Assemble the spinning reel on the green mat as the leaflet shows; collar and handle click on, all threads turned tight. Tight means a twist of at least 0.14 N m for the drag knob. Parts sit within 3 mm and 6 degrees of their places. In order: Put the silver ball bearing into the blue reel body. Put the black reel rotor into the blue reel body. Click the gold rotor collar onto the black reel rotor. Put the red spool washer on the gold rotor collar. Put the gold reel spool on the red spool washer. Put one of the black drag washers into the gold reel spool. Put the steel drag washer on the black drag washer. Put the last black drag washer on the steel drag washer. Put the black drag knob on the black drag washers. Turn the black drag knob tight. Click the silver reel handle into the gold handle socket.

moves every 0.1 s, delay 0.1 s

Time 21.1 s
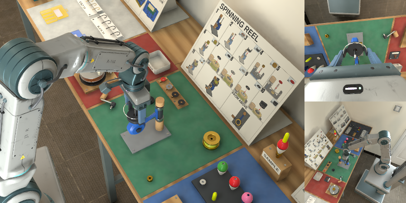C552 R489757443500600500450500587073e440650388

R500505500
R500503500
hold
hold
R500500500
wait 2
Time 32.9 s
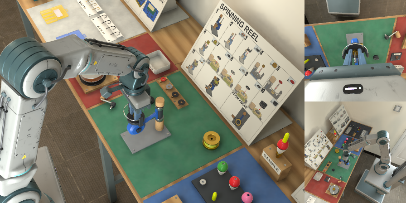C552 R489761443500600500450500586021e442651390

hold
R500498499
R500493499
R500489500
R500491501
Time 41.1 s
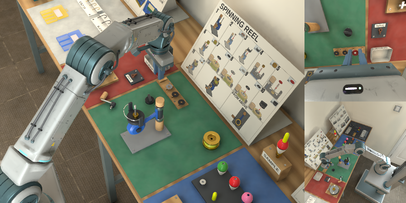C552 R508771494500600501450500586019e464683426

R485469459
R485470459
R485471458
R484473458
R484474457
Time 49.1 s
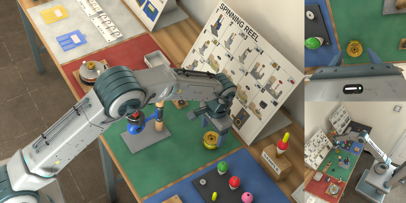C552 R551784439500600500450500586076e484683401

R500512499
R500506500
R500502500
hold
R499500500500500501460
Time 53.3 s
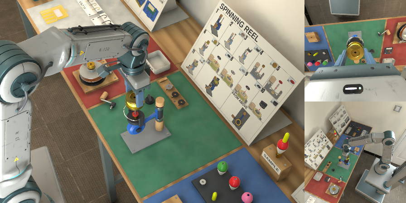C552 R489740443500600500450500586052e433648384

R500506500
R500506499
R500505499
R500505500
R500505500
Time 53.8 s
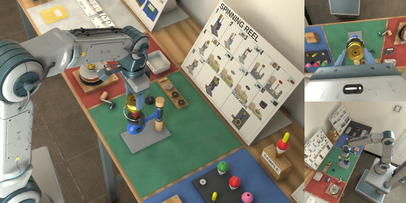C552 R489743443500600500450500586052e434648385

R500506500
R500505500
R500505500
R500505500
R500506500
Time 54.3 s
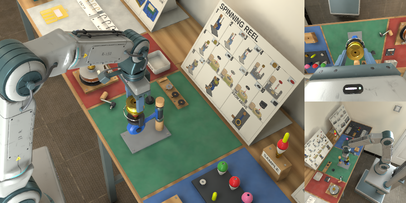C552 R489746443500600500450500586052e435648385

R500506499
R500505499
R500505500
R500505500
R500505500
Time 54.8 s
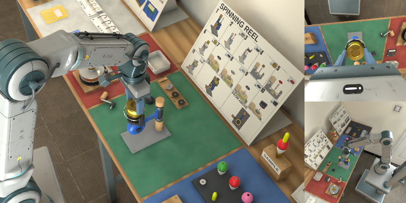C552 R489749443500600500450500586052e436649386

R500505500
R500506500
R500506500
R500505500
hold
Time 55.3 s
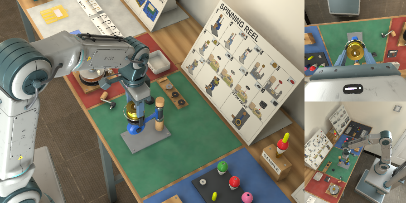C552 R489752443500600500450500586052e438649387

hold
hold
R500500499500500500513
hold
hold
R500500500
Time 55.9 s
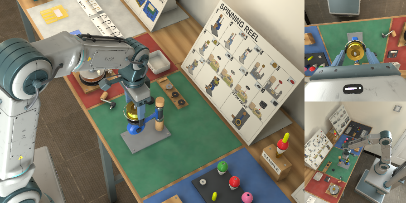C552 R489752443500600500450500586065e438649387

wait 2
R500490500
R501481501500500500465
R505477505
R512480511
R523489522
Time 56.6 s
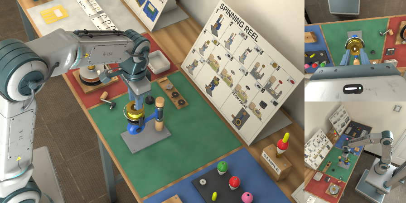C552 R491745444500600500450500586030e436649386

R532497531
R537504536
R538509536
R536514535
R535519535
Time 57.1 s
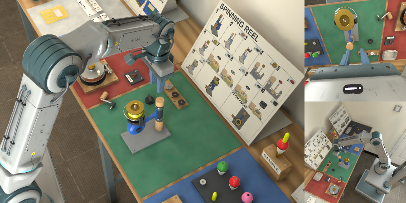C552 R508745461500600500450500587030e451657398

R533526533
R530532529
R526538525
R521543521
R516548515
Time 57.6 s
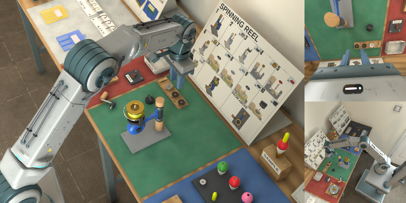C552 R523761476500600500450500586030e467674413

R512549510
R507544506
R503536504
R501525502
R500515500
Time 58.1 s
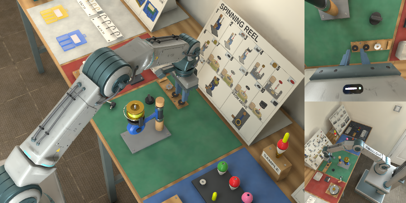C552 R528783481500600500450500586030e474688421

R500508500
R500503500
hold
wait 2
R500505500
R501509499
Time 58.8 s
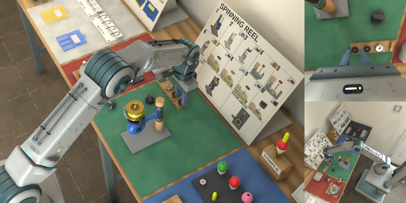C552 R528786481500600500450500586030e475690422

R501511499
R500508499
R500504500
R500501500
R500500500
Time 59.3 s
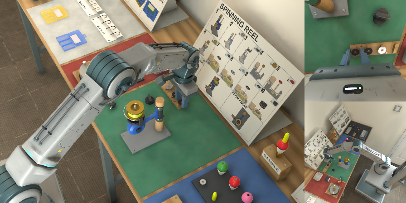C552 R528791481500600500450500586030e476692423

R500500500500500500470
hold
hold
hold
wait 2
R500489500
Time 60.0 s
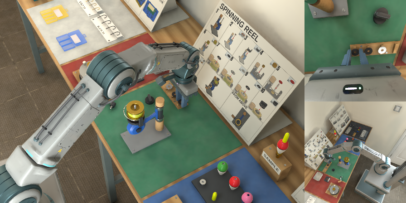C552 R528791481500600500450500586024e476692423

R499477499
R498463498
R496455496
R492449492
R486449487
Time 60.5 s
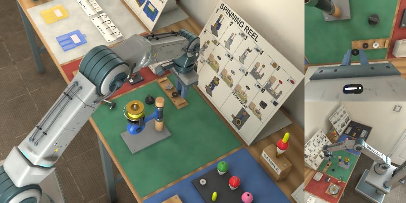C552 R527774480500600500450500586024e473685420

R481452481
R477456477
R472462472
R468468469
R465475467
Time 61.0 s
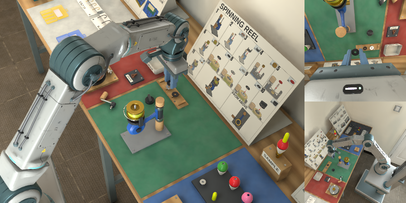C552 R515751468501600500450500586024e461667408

R463480465
R462485463
R462489464
R466495468
R473500473
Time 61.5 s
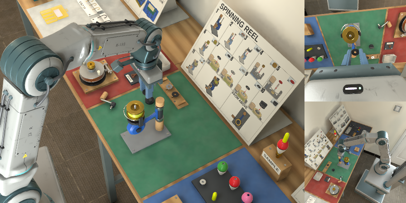C552 R496743450501600501450500586024e442652391

R482506482
R490508491
R496506497
R499502499
hold
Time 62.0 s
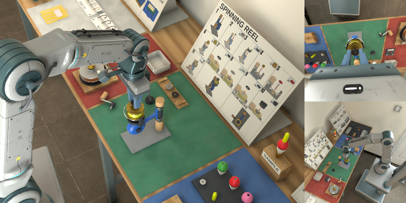C552 R489745443500600500450500586024e435648385

hold
hold
R501502500
R501504501
R501506501
R500506500
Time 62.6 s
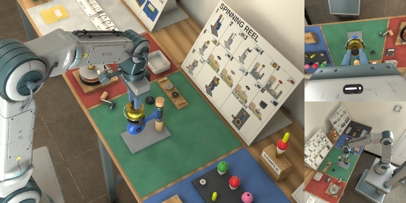C552 R489746443500600500450500586024e435649386

R499505499
R500505499
R500505500
R500505500
R500503500
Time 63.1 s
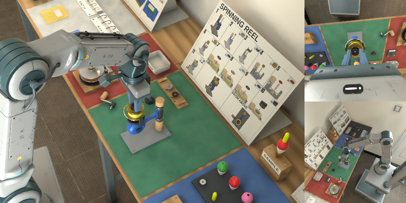C552 R489749443500600500450500586024e436649387

hold
hold
R500500500500500500510
R500500500500500500507
hold
hold
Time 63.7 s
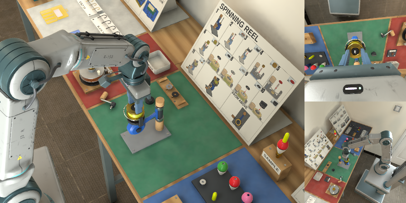C552 R489750443500600500450500586031e437649387

hold
hold
R500490500
R501481502
R505478510
R510483520
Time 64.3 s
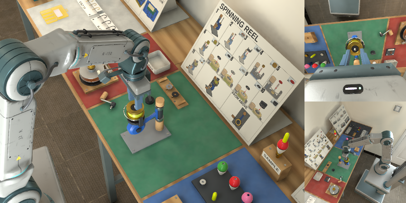C552 R490745444500600500450500586031e436649386

R517495532
R521507540
R523517544
R522522544
R521524543
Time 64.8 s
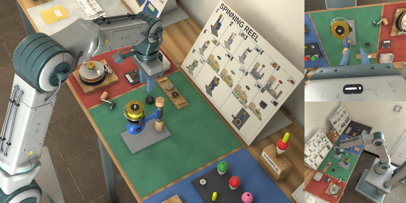C552 R500747465500600500450500587031e450657401

R521526542
R521528540
R520531539
R520533537
R519536536
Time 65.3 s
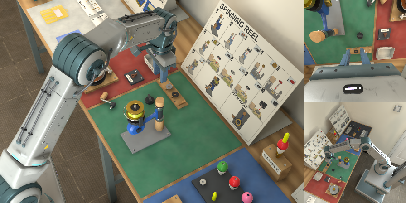C552 R510760484499600499450500586031e460671415

R517539532
R514541527
R510538519
R507534512
R504525505
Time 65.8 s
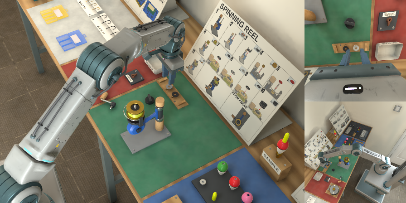C552 R517780498500600499450500586031e469692430

R501516502
R500507500
R500503500
R500501500
hold
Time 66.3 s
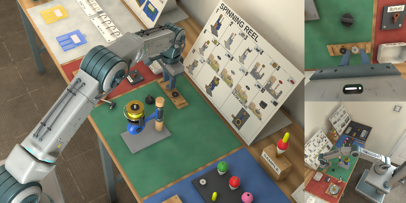C552 R518786499500600500450500586031e470696432

hold
R500504500
R501509499
R501511499
R500508500
R500504500
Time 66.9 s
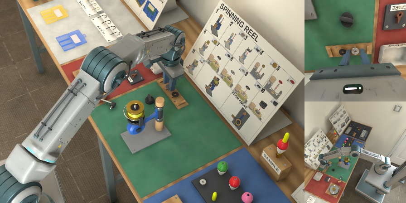C552 R518789499500600500450500586031e471698432

hold
R500500499500500500469
hold
hold
hold
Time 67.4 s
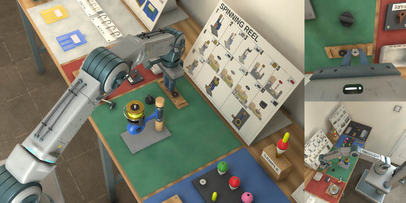C552 R518790499500600500450500586024e471698432

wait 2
R500489500
R499476498
R496462492
R491455484
R487453475
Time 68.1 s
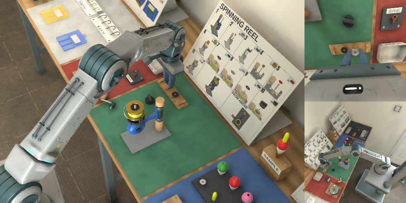C552 R517779497500600500450500586024e468688428

R484456468
R482460463
R480463461
R479465458
R478467457
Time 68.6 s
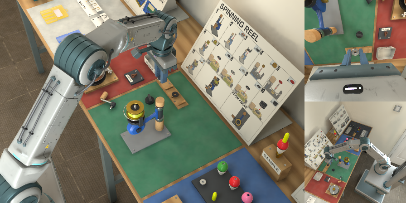C552 R509760481501600501450500586024e460670415

R477470456
R477472455
R476474454
R477479455
R479489459
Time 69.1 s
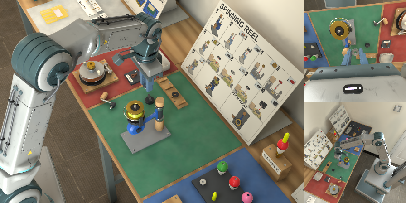C552 R495743456500600501450500586024e440651391

R483500466
R489509479
R495512491
R499509498
hold
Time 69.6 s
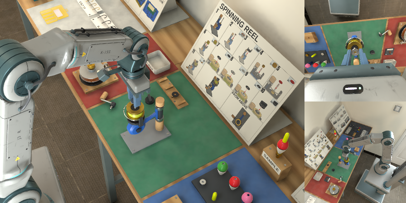C552 R489744443500600500450500586024e435648385

hold
hold
hold
R501502499
R501504499
R501505499
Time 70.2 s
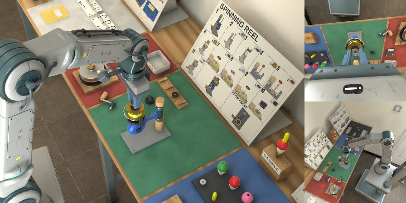C552 R489745443500600500450500586024e435648386

R500505500
R500505500
R500505500
R500505500
R500505500
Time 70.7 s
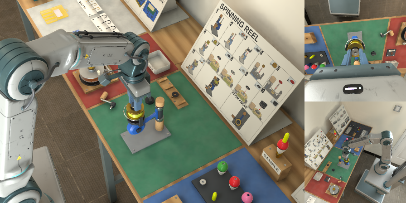C552 R489748443500600500450500586024e436649386

R500503500
hold
hold
R500500500500500500510
R500500500500500500507
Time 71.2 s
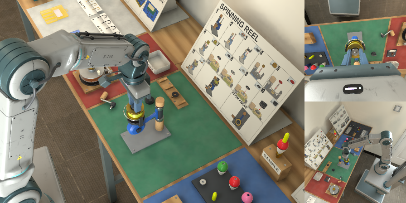C552 R489750443500600500450500586024e437649387

hold
hold
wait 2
R500491500
R502484502
R509483512
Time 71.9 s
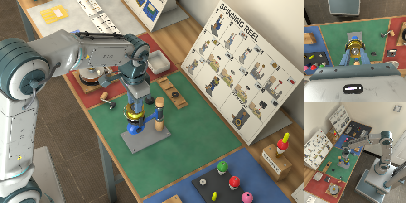C552 R489747443500600500450500586031e436649386

R517488523
R525496534
R529502540
R530507542
R530510542
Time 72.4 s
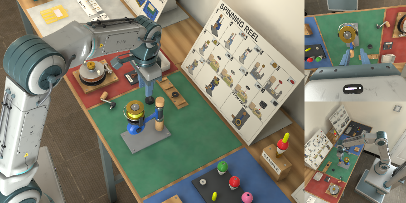C552 R499743456500600500450500586031e445654395

R529515540
R529520539
R526526536
R524532533
R521538528
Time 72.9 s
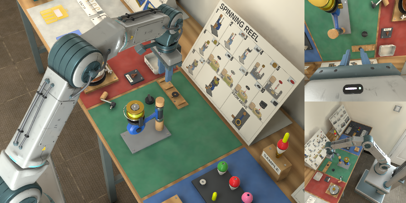C552 R514752477500600499450500586031e461669412

R517543523
R513546517
R509547512
R505542507
R503535504
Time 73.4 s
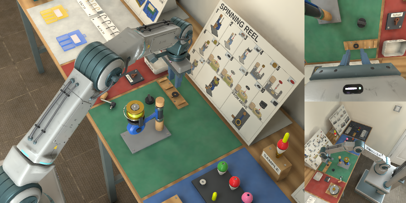C552 R522774488500600499450500587031e470687424

R501524502
R500516500
R500507500
R500503500
hold
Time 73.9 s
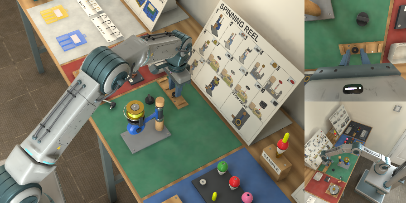C552 R523786490500600500450500586031e473693427

hold
hold
R501504499
R501509499
R500510499
R500507500
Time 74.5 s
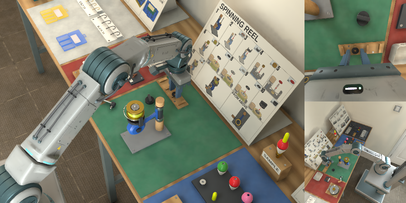C552 R523789490500600500450500586031e473694427

R500503500
hold
R500500500500501500469
hold
R500500500500500500500
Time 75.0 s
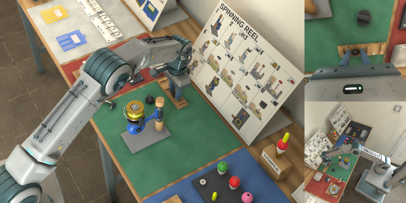C552 R523790490500600500450500587024e473694428

hold
hold
hold
R500489500
R499477499
R498462497
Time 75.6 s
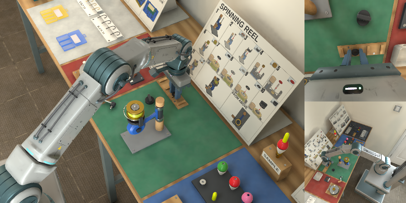C552 R523788490500600500450500587024e472692427

R496453494
R492447489
R488448483
R483452477
R479457471
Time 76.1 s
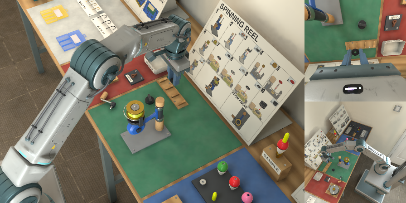C552 R520765485500600500450500587024e467680420

R475463466
R472469462
R470476459
R469481457
R468485455
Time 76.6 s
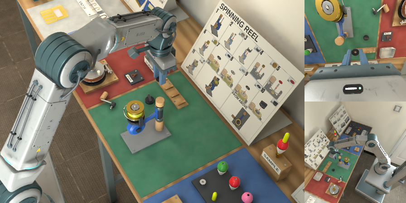C552 R507747467501600500450500587024e453660404

R468489456
R471495461
R476501467
R485506478
R492508488
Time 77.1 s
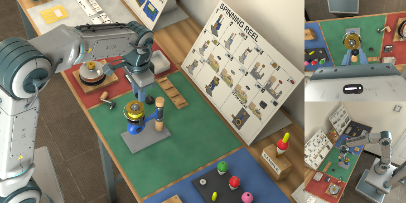C552 R490743445500600500450500587024e435648386

R497507496
R499503499
hold
hold
hold
R501502500
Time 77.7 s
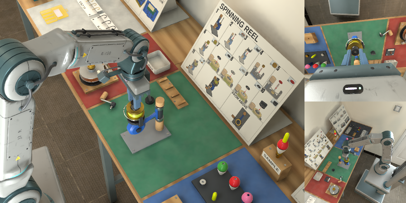C552 R489745443500600500450500587024e435648386

R501504500
R500505500
R500505500
R500505500
R500505500
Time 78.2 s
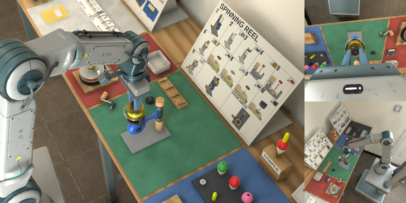C552 R489747443500600500450500587024e436649386

R500505499
R500505500
hold
R500501500
hold
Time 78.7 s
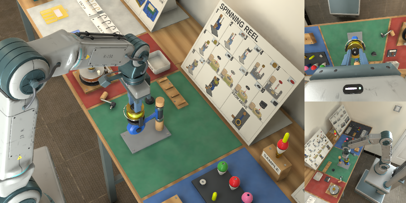C552 R489750443500600500450500587024e437649387

hold
R500500500500500500510
R500500500500500500507
hold
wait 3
R500491500
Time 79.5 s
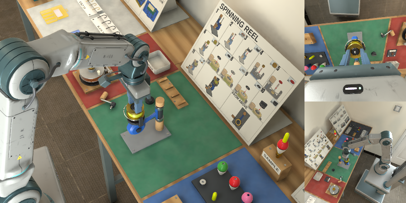C552 R489750443500600500450500587031e436649387

R501483503500500500521
R504482514
R507488527
R510496540
R512503547
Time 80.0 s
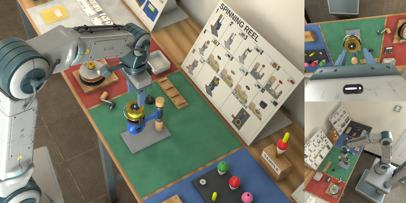C552 R491743449500600500450500587052e437650389

R512512547
R511519545
R510525540
R509531535
R507538528
